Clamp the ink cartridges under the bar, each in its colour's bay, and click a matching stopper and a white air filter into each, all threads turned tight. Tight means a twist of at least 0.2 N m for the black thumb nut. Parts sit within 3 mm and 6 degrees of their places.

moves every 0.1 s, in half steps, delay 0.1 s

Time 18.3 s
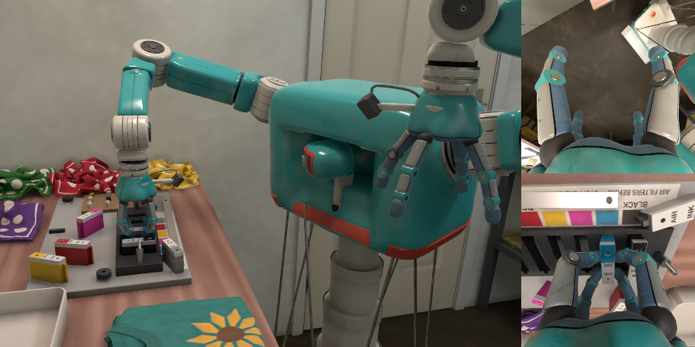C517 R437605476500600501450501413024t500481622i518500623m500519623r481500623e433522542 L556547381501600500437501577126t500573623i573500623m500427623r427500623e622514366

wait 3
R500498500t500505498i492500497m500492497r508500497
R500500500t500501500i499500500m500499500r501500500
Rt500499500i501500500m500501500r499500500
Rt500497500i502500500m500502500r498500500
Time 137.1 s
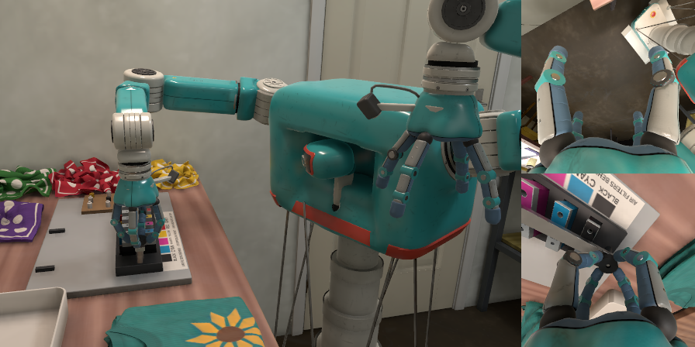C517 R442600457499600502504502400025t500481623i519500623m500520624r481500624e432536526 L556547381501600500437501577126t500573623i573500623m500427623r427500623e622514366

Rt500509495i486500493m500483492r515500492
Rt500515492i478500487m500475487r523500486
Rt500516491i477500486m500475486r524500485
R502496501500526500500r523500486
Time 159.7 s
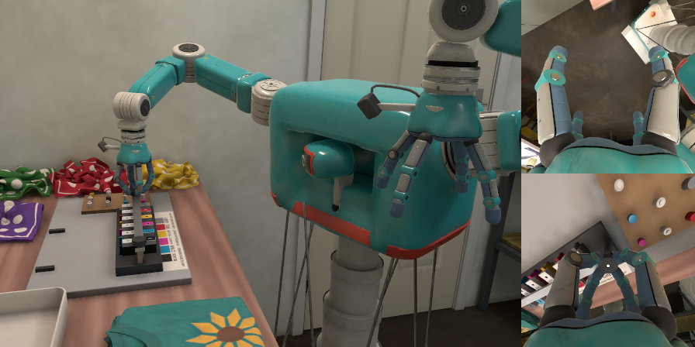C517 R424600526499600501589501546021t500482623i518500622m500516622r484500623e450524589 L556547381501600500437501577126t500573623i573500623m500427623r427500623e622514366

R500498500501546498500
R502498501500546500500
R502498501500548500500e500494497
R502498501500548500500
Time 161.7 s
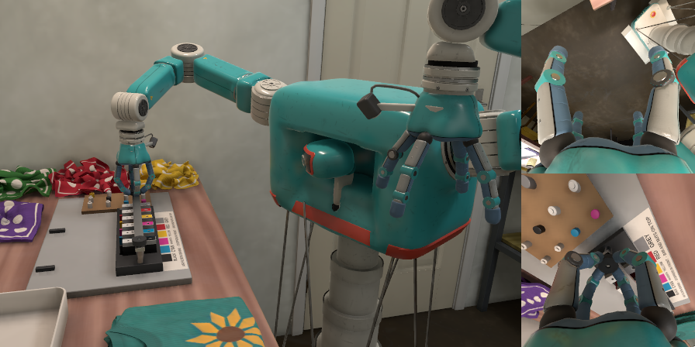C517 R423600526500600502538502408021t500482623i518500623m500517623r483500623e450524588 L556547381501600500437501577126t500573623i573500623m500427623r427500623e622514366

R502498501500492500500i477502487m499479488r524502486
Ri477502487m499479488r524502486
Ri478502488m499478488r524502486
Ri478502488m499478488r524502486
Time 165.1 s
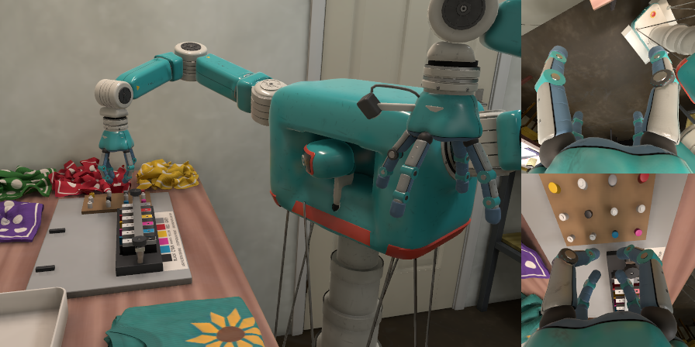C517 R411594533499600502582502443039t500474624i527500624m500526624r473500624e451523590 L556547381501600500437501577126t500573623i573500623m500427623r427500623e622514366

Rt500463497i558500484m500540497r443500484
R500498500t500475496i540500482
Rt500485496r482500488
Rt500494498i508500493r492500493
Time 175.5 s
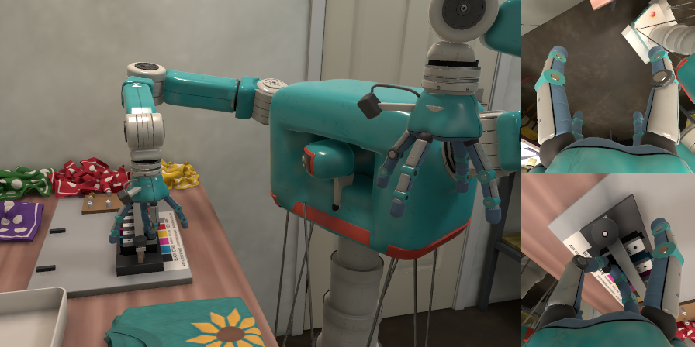C517 R445602468500600501450500587005t500491622i575500622m500510621r425500622e431534537 L556547381501600500437501577126t500573623i573500623m500427623r427500623e622514366

Ri499500500r501500501
Rt500508496i501500500m500490495r499500500
R500500500t500501499m500499500r499500499
Rt500500499i501500500m500501500r499500499
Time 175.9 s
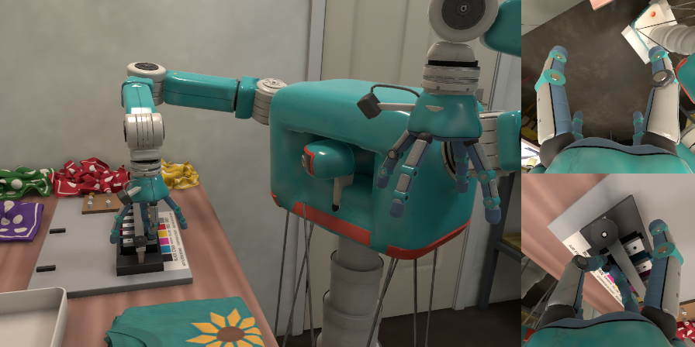C517 R445602468500600501450500587007t500489623i573500623m500510621r426500623e431534537 L556547381501600500437501577126t500573623i573500623m500427623r427500623e622514366

Rt500498499m500502500
Rt500498499m500502499
hold
R502498501
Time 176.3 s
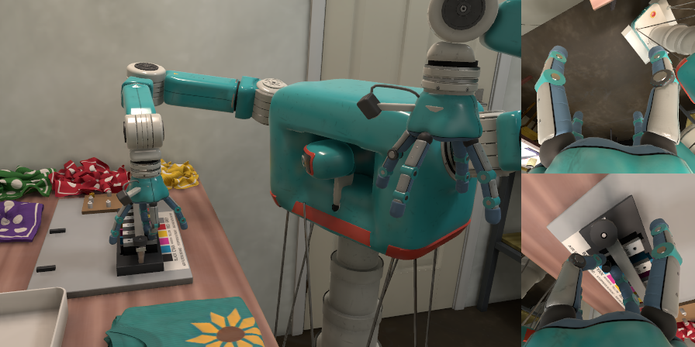C517 R445602468500600501450500587012t500487622i574500623m500512621r426500622e431534537 L556547381501600500437501577126t500573623i573500623m500427623r427500623e622514366

Rt500498501i507500496m500502501r493500497
Rt500498501i513500493m500503502r488500494
Rt500498501i515500492r486500492
R502494501t500498500i513500491m500502501r487500492
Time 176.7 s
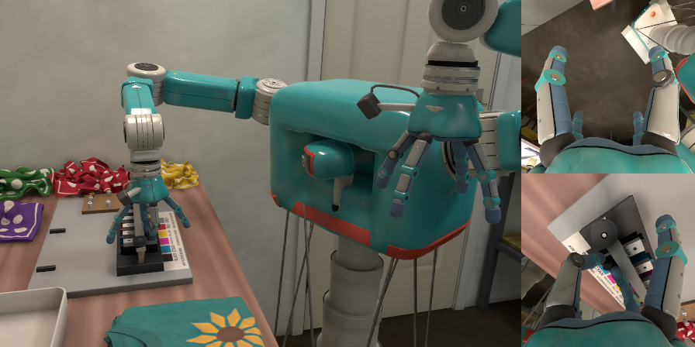C517 R445603468500600501450500587016t500485623i583500618m500515622r417500618e431534537 L556547381501600500437501577126t500573623i573500623m500427623r427500623e622514366

R502488501i510500493r490500492
R500482500t500499500i504500496m500502500r493500494
R500480500i506500495
R500484503i503500497
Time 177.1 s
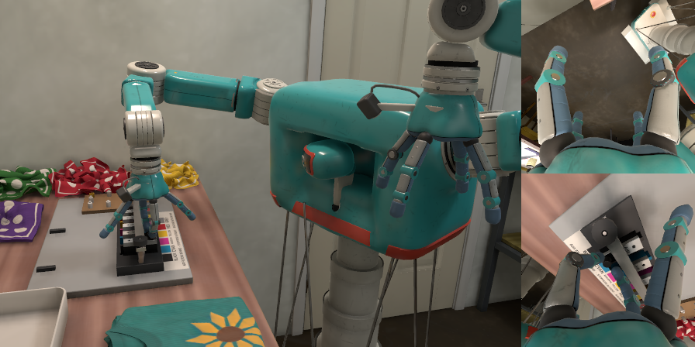C517 R445600468500600500450500587020t500483623i592500612m500516623r406500610e431533537 L556547381501600500437501577126t500573623i573500623m500427623r427500623e622514366

Ri503500497
R502496501i502500498
hold
Rr499500500
hold
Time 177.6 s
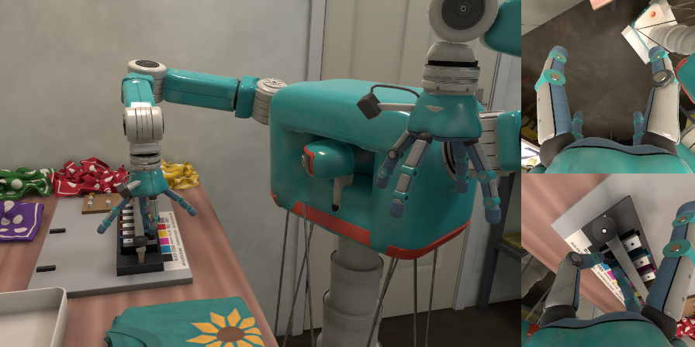C517 R445599468500600501450500587021t500483623i596500609m500517623r404500608e431533538 L556547381501600500437501577126t500573623i573500623m500427623r427500623e622514366

Rt500504500m500497500
Rm500496500
R504498501t500505500
Rt500505500m500496500
Rt500505500m500496500
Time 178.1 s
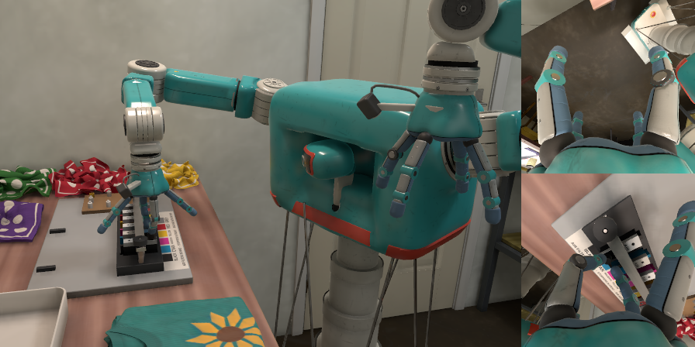C517 R445599468500600501450500587012t500488623i596500609m500514623r404500608e431533538 L556547381501600500437501577126t500573623i573500623m500427623r427500623e622514366

Rt500505500m500496500
Rt500505500m500495500
R502500501t500505500m500495500
Rt500504500m500495500
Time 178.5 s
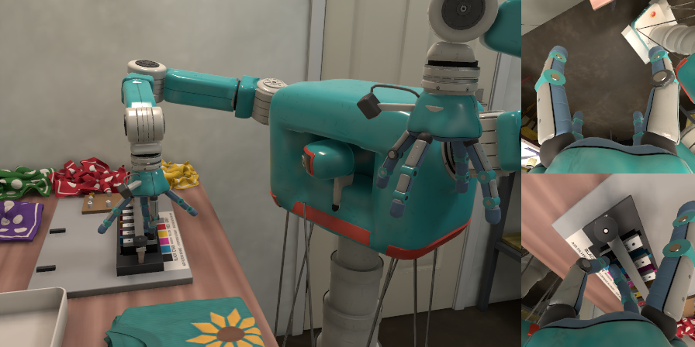C517 R445599468500600501450500587002t500494623i596500609m500509623r404500608e431533537 L556547381501600500437501577126t500573623i573500623m500427623r427500623e622514366

Rm500495500
Rt500504498m500494497
Rt500515491i497500503m500479486r502500502
Rt500510495i495500504m500487492r505500504
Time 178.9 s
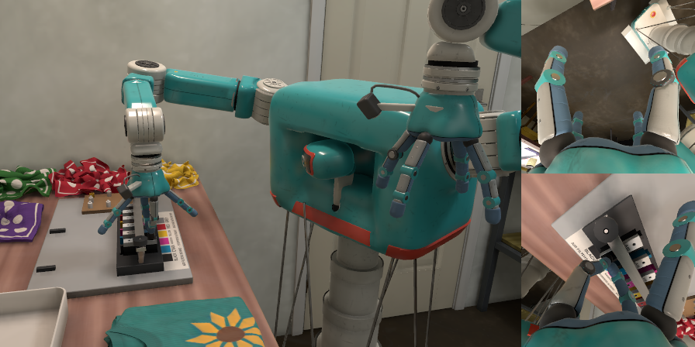C517 R445599468500600501450500587000t500496623i596500609m500506623r404500609e431533537 L556547381501600500437501577126t500573623i573500623m500427623r427500623e622514366

R500498500t500504498i495500504m500495497r505500504
R499502502t500503498i495500504r505500504
R500508503502498501500i495500504m500495497r505500504
R500510503t500503497i495500503m500495497r505500503
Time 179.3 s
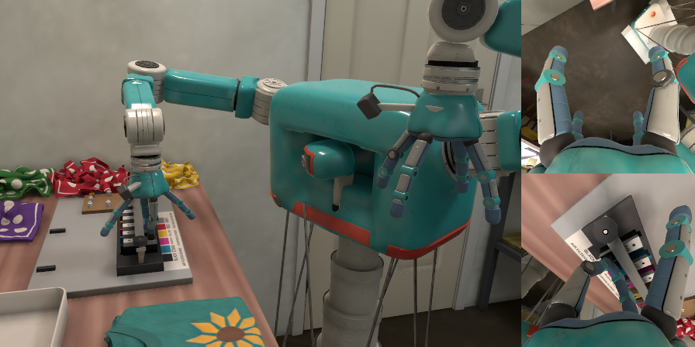C517 R445600468500600500450500587000t500497623i590500613m500506623r409500613e431533537 L556547381501600500437501577126t500573623i573500623m500427623r427500623e622514366

R499516504t500514490i498500501m500480486r502500501
R499522504t500524480i498500501m500467470r502500501
R498526506t500528474i495500503m500462460r506500503
R498530506504500498500
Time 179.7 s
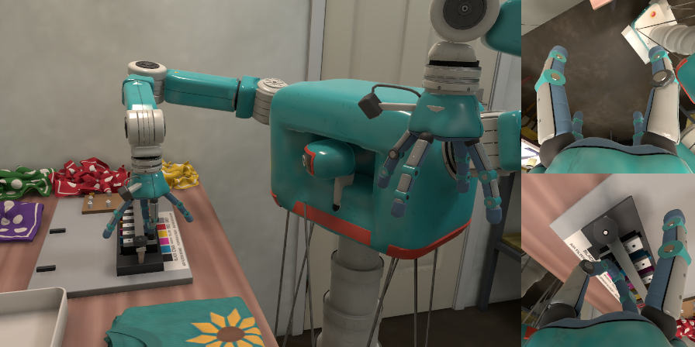C517 R445600468499600500449499586000t500499621i586500616m500505621r413500616e431533537 L556547381501600500437501577126t500573623i573500623m500427623r427500623e622514366

R499534509t500527476i494500503m500462462r506500503
Ri494500503r504500502
Ri494500503r503500502
R499532509504502498500r503500502
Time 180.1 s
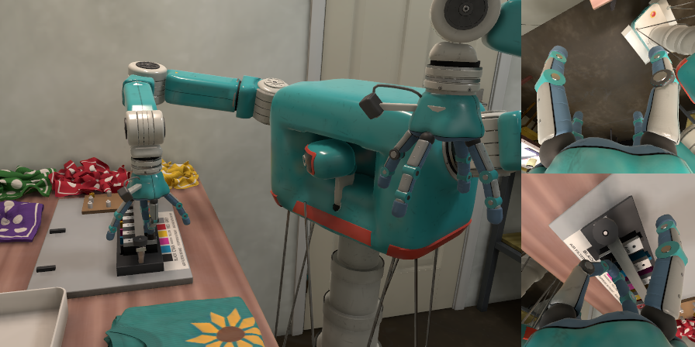C517 R445601468500600501449499586000t500499621i579500620m500505621r420500619e431534537 L556547381501600500437501577126t500573623i573500623m500427623r427500623e622514366

Rr503500502
R500530507r503500502
R501510506501500498500
R502490504500500500500r502500501
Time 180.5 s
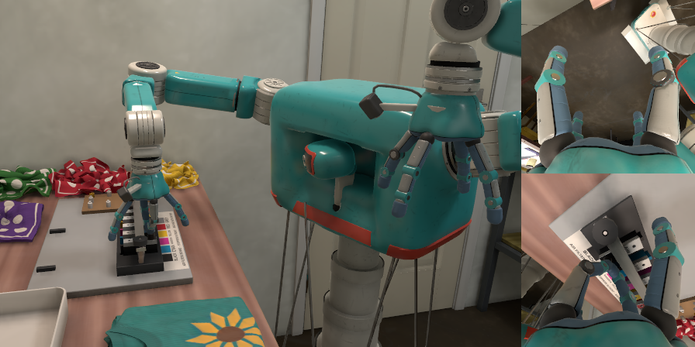C517 R445601468500600501450499586000t500499621i576500621m500505621r423500621e431534537 L556547381501600500437501577126t500573623i573500623m500427623r427500623e622514366

R502486501e502486501
R503488500t500528475m500462460
hold
Rt500527476m500461459
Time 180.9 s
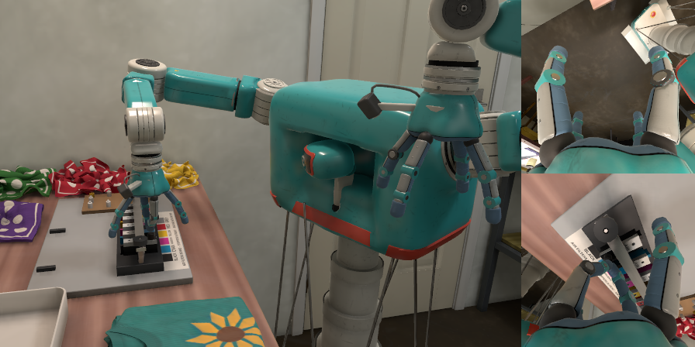C517 R445599468500600501450499586000t500500621i576500622m500506623r425500622e431532537 L556547381501600500437501577126t500573623i573500623m500427623r427500623e622514366

hold
hold
R500480503t500524479i501500499m500464464r498500499
R495466511t500509491i509500495m500480483r490500495
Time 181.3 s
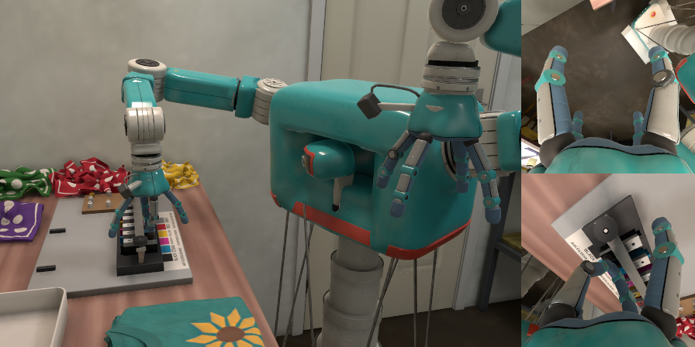C517 R445599468500600501450499586000t500499621i576500622m500506623r425500622e431532537 L556547381501600500437501577126t500573623i573500623m500427623r427500623e622514366

R474470540500504500500t500490500i516500491m500503498r483500490
R452482574500508500500t500483501i513500492m500514501r485500490
R439492596500514500500i511500492r488500491
R438496601499518502500i507500494m500511503
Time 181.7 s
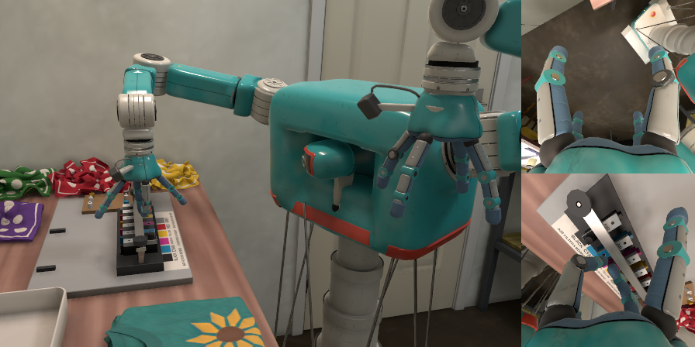C517 R438594479500600501453499588011t500487622i590500614m500511622r409500613e432529547 L556547381501600500437501577126t500573623i573500623m500427623r427500623e622514366

R437498600500522500500m500504501
R437498600500522500500e531486588
R434498600500522500500t500501500
R435498601500522500500
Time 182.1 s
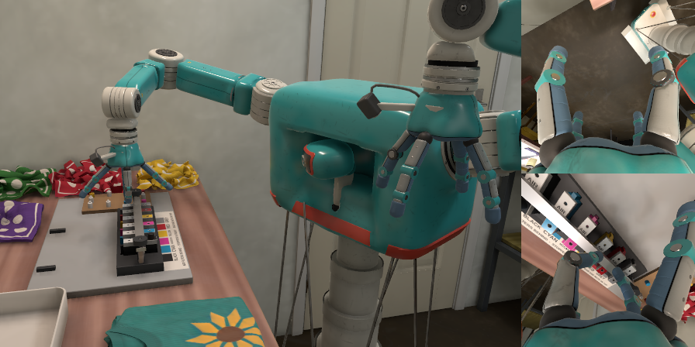C517 R424594501500600500468500595023t500481623i596500609m500518623r404500609e437527568 L556547381501600500437501577126t500573623i573500623m500427623r427500623e622514366

R437498600502522501500
R437498600502522501500m500499500
R436500597500520500500
R438508594500520500500
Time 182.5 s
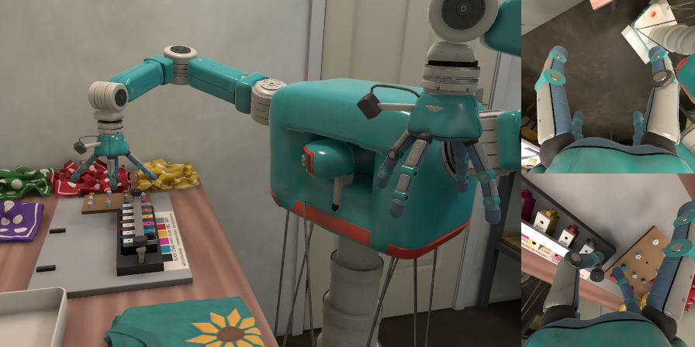C517 R411594523500600501484499599022t500483623i596500609m500518623r404500609e445525583 L556547381501600500437501577126t500573623i573500623m500427623r427500623e622514366

R457534568500516500500
R477556540500512500500
R490556517
R497542505500502503500
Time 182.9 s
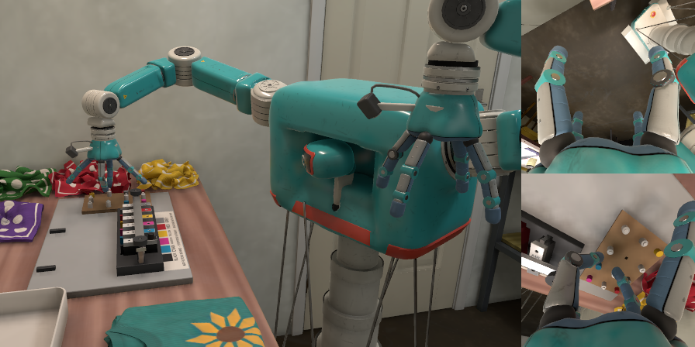C517 R403602536501600500494500600021t500483623i596500609m500517623r404500609e448526587 L556547381501600500437501577126t500573623i573500623m500427623r427500623e622514366

R500522500
hold
hold
hold
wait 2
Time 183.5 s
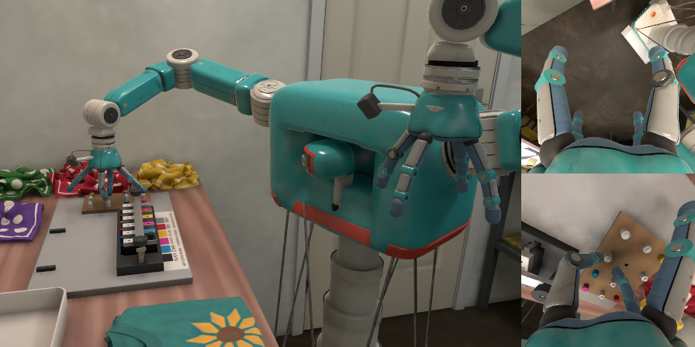C517 R402607536500600501495499600021t500483623i596500609m500517623r404500609e447528587 L556547381501600500437501577126t500573623i573500623m500427623r427500623e622514366

hold
R500496500
hold
R500498500
hold
R500500500
R502508501
R503516502
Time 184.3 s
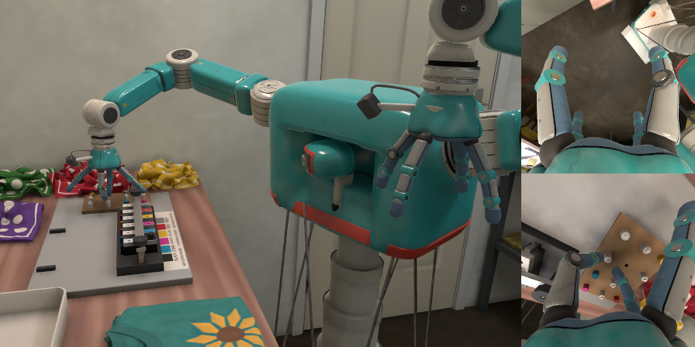C517 R402607536499600501495499600021t500483623i596500609m500517623r404500609e447528586 L556547381501600500437501577126t500573623i573500623m500427623r427500623e622514366

R503520502
R502518501
R500510500
R500502500
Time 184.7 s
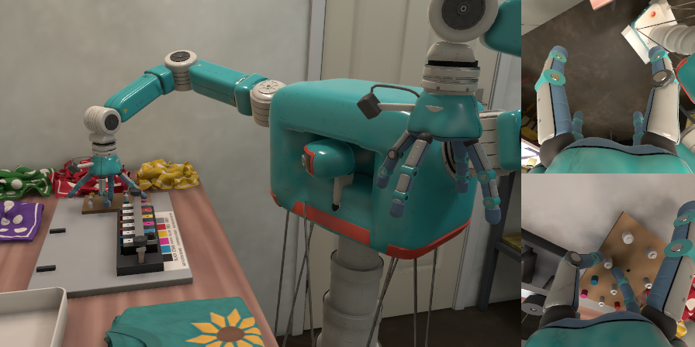C517 R403611536500600501495499600021t500483623i596500609m500517623r404500609e446530586 L556547381501600500437501577126t500573623i573500623m500427623r427500623e622514366

hold
hold
R502498501498496499500t500504501m500495500
R502498501500494500500
R499496502500496500500t500504500m500495500
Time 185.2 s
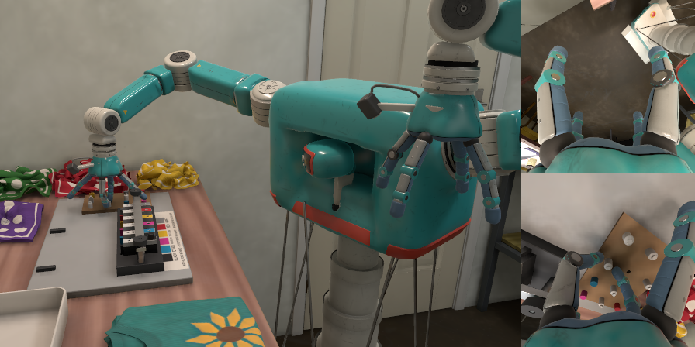C517 R403612536500600500494500600020t500483623i596500609m500516623r404500609e446530586 L556547381501600500437501577126t500573623i573500623m500427623r427500623e622514366

R500496500500498500500t500506500m500494500
Rm500494500
Rm500496500
Rt500508495i499500501m500487492r501500501
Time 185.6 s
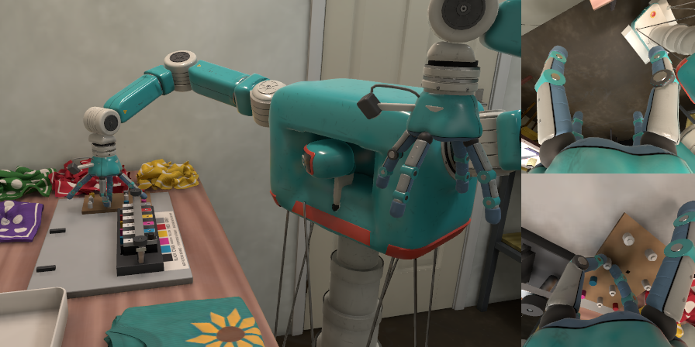C517 R402611536500600501492499600009t500489624i596500609m500511624r404500609e446530586 L556547381501600500437501577126t500573623i573500623m500427623r427500623e622514366

Rt500516489i496500503m500476482r503500503
Rt500521484i495500504m500469474r506500505
Ri495500504m500471477r506500505
R502488501t500521485i495500504r506500504
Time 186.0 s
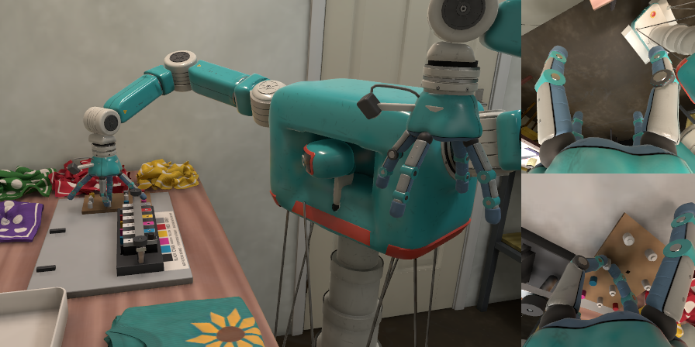C517 R402612536500600501492499600005t500490623i593500611m500509623r407500611e446530586 L556547381501600500437501577126t500573623i573500623m500427623r427500623e622514366

R502472501i495500504r505500504
R502450497t500518489i494500504m500474481r506500504
R503426492t500512493i494500504m500482489r506500504
R515426472t500509495i494500503m500486492r504500502e502478494
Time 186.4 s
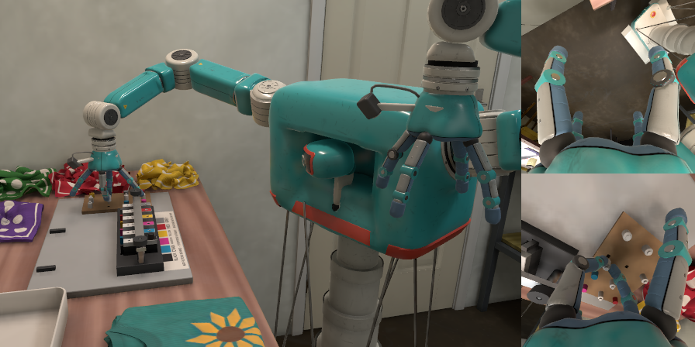C517 R403606536500600500491499600005t500491622i587500616m500509623r413500616e447528587 L556547381501600500437501577126t500573623i573500623m500427623r427500623e622514366

R530446438i494500503r503500502
R542470410i494500503r503500502
R548488397r503500502
R550496395i496500502r501500500
